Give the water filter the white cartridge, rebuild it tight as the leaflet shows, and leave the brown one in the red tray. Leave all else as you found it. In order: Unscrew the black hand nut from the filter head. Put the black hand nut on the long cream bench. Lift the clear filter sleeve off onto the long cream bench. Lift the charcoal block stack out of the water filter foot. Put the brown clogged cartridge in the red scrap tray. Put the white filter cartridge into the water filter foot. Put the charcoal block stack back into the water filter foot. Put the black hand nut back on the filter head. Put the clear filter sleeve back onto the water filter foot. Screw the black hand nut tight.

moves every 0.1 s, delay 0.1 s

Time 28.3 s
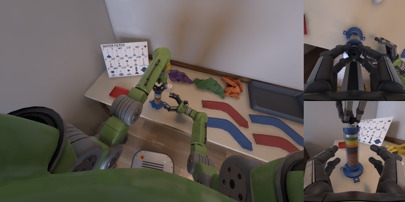C558 R531665353418500557557500582078t518453647i518547647m482547647r482453647e556641248 L513642363500600500599500489014t519514646i518484646m482489644r482510645e477591295

L500499499500508500500t500502500i500499500m500498500r500501500
L500499499500521500500t499503500i500498500m500498500r500502500
Re500499501 L500499499500539500500t500503500i500498500m500497500r500503500e501511503
L500500499500552500500t500505501i500495500m500493501r500510501
L499500499500556500500t500505501i500494500m500491502
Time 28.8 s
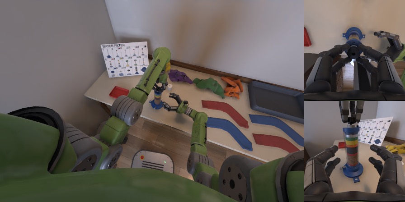C558 R531664353418500557557500582078t518453647i518547647m482547647r482453647e556641249 L513642363500600500586500449021t519518646i518480646m482485645r482512645e477595296

L499499499500557500500i500496500m500490502r500508501
L499500499500557500500i500499500m500495501
Re500499501 L500500499500557500500i500501500m500499500r500502500e502513504
L499499499500557500500
L499499499500557500500e501502502
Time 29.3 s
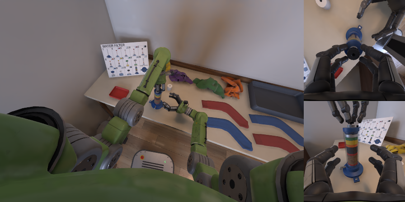C558 R531664353418500557557500582078t518453647i518547647m482547647r482453647e556641249 L513642363500600500499500400029t519522647i518477646m482476647r482522646e478600297

L499499499500557500500e500496501
L499499499500557500500
Re500501501 L500501499499557500500e500500502
Re500507499 L500499499500557500500e501496502
L499499499500557500500
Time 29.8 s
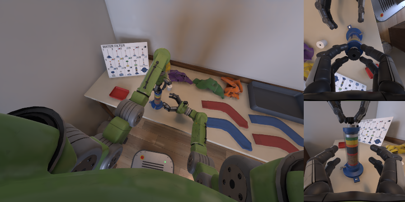C558 R531665353418500557557500582078t518453647i518547647m482547647r482453647e556642249 L513643363500600500413500451029t519522647i518477646m482477646r482522646e478600297

L499499499500557500500e500500500
L499499499500557500500
L499500499500557500500e500501502
Re500503500 L500500499500557500500e500499501
L500499499500558500500
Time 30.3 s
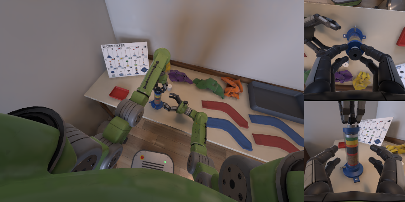C558 R531665353418500557557500582078t518453647i518547647m482547647r482453647e556642249 L513643363500600500414500551029t519522647i518477646m482477646r482522646e478601297

L500499498500558500500e500501501
L499498499500557500500e500499501
L499499499500557500500e500499502
L499500499500557500500e500500501
L499499499500557500500
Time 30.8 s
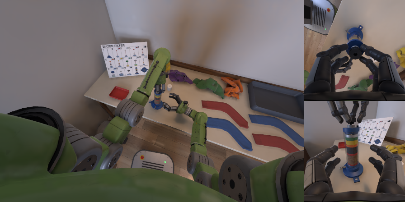C558 R531665353418500557557500582078t518453647i518547647m482547647r482453647e556641249 L514642363500600500502500600029t519522647i518477646m482477646r482522646e478601297

L499499499500557500500e501502501
Re500503500 L499500499500557499500
L500499499500557499500
L499499499500557500500
L499498499500545500500
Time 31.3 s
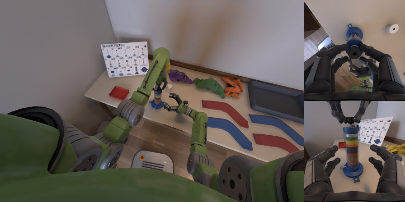C558 R531664353418500557557500582078t518453647i518547647m482547647r482453647e556641248 L514641363500600500587500549029t519522647i518477646m482477646r482522646e479603298

L499501499500523500500
hold
hold
hold
L499499498500499500500t500495500i500505500m500505500r500496500
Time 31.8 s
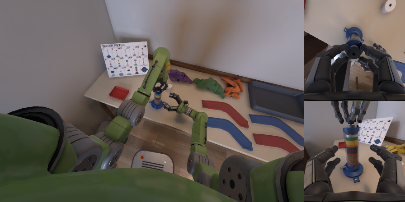C558 R531664353418500557557500582078t518453647i518547647m482547647r482453647e556641248 L513642363500600500598500520029t519522647i518477646m482477646r482522646e479605299

L499499499500498500500i500509500
L500499499500497500500t500495500i500504500r500496500
L500499499500495500500t500495500i500504500m500505500r500496500
L499499499500489500500i500499500m500505500r500496500
L499499499501480500500t500499500r500496500
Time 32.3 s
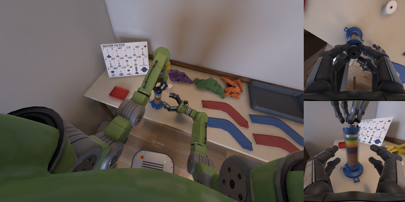C558 R531664353418500557557500582078t518453647i518547647m482547647r482453647e556641248 L513642363500600500596500529018t519516647i518482647m482484647r482517646e479604298

L499499498501463500500t500497499i500504499m500502499r500498499
L499500498500448500500t500494497i500509497m500506497r500494497
L499499499500442500500t500490496i500514495m500510495r500490496
L499499499500440500500t500489495m500510496
L499499498500439500500t500489496
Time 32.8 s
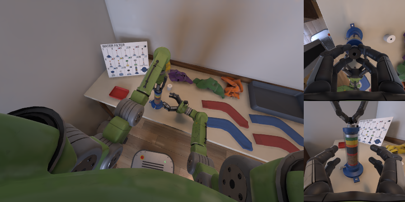C558 R531664353418500557557500582078t518453647i518547647m482547647r482453647e556641248 L513642363500600500537500593012t519514646i518486645m482490644r482511644e478599297

L500498498500440500500i500511496r500493497
L500499498500439500500t499491497
L499499498500439500500
L499499498500440500500e500493500
L499499498500440500500e500498500
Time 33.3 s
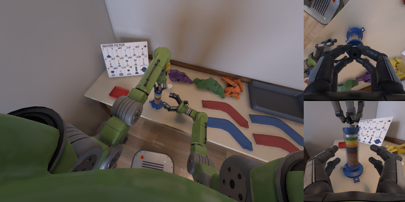C558 R531664353418500557557500582078t518453647i518547647m482547647r482453647e556641248 L513642363500600500433500575009t519513646i518488645m482491644r482511644e477593295

L499499497500439500500e501499501
L499499497500440500500e501499501
L499499497500440500500e501500502
L499499496500440500500e501500502
L500499496499440500500e501499502
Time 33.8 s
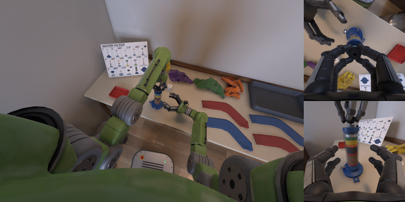C558 R531664353418500557557500582078t518453647i518547647m482547647r482453647e556641248 L513642363500600500403500474009t519513646i518488645m482490644r482511644e477592295

L500499496499439500500e501500502
Re501500502 L500499496500439500500e501503502
L501499496500440500500e501502501
L501499496500440500500e501499501
L501499497500439500500e501500501
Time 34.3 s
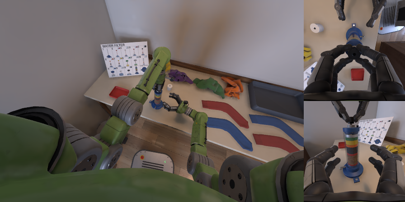C558 R531665353418500557557500582078t518453647i518547647m482547647r482453647e556641248 L513642363500600500480500402009t519512646i518487645m482489644r482510644e477593295

L501499497500439500500e501501501
L501499497500440500500e501500501
L501499498500440500500e501500501
L501499498500440500500e501500501
L501499498500439500500e500499500
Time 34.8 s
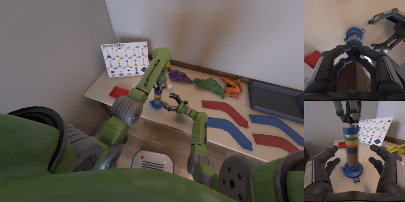C558 R531665353418500557557500582078t518453647i518547647m482547647r482453647e556641248 L513642363500600500579500439009t519512646i518486645m482489644r482510644e477593296

L501499498500443500500e500498500
Re500502501 L501499498500464500500
hold
hold
hold
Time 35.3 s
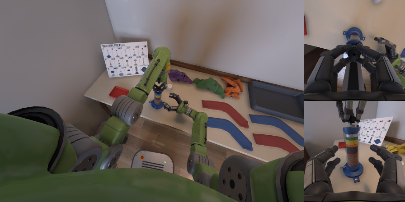C558 R531664353418500557557500582078t518453647i518547647m482547647r482453647e556641248 L513642363500600500599500489009t519512646i518486645m482489644r482510644e477592295

L500499498i500510496r500494498
L500499498500503500500t499498498i500506498m500503499r500499499
L500499498500507500500t499505500i500498500m500495501r500506501
L500499499500513500500t499510501i500492501m500489502r500512502
L500499499500531499500t499510501i500491501m500488502r500512502
L500499498500548499500t499508501i500491501m500489502r500510502
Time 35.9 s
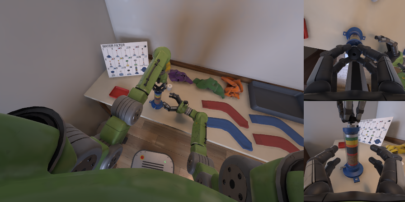C558 R531664353418500557557500582078t518453647i518547647m482547647r482453647e556641248 L513642363500600500597500474020t519518646i518482646m482483646r482517645e477593296

L499499499500556500500t500503500i500496500m500495501r500504501
Re500499501 L499500499500557500500i500499500m500499500e502513504
L500500499500557500500t500499500r500499500
L500500499500557500500
L499499499500557500500
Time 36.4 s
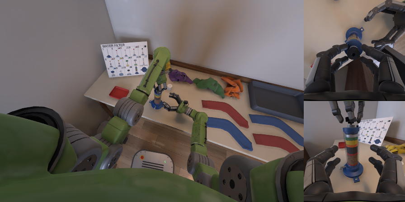C558 R531664353418500557557500582078t518453647i518547647m482547647r482453647e556641248 L513642363500600500529500404030t518523647i518477646m482477647r482523647e478599297

L499499499500557500500e500502502
Re500502501 L499499499500557500500e500497501
L499499499500558500500
L499500499499558500500e500500501
L500499500500557500500
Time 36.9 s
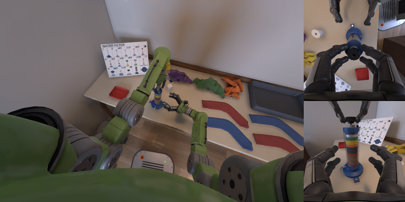C558 R531664353418500557557500582078t518453647i518547647m482547647r482453647e556641248 L513641363500600500431500428029t518522647i518477646m482477646r482522647e478599297

L499500499500557500500e500500502
Re500502500 L499500499500558500500e500498501
L499499499500558500500
L500499498500557500500e500502502
L500498499500557500500e500499502
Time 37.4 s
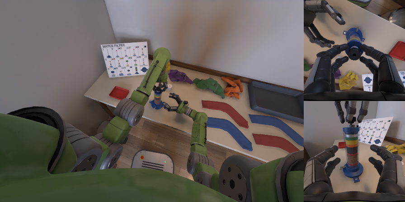C558 R531665353418500557557500582078t518453647i518547647m482547647r482453647e556641248 L513642363500600500403500524029t518522647i518477646m482477646r482522647e478600297

L499499499500557500500e500499502
L499500499500557500500e500499502
L499499499500558500500
Re500500501 L499499499500557500500e500500501
L499500499500557500500e500499501
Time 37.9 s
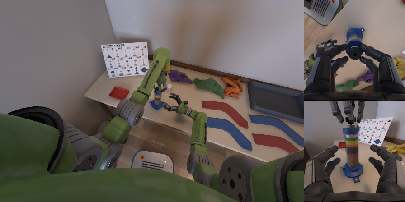C558 R531665353418500557557500582078t518453647i518547647m482547647r482453647e556642249 L513642363500600500473500596029t518522647i518477646m482477646r482522647e478601297

L500499499500557500500e500499501
L500499499500558500500e500501501
L499499499500558499500e500500501
L499500499500557499500
L499499499500557500500
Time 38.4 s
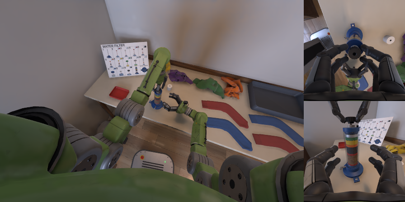C558 R531665353418500557557500582078t518453647i518547647m482547647r482453647e556642248 L513642363500600500570500571029t518522647i518477646m482477646r482522647e478601298

L500499499500553500500
L500499499500534500500
L499500498
hold
hold
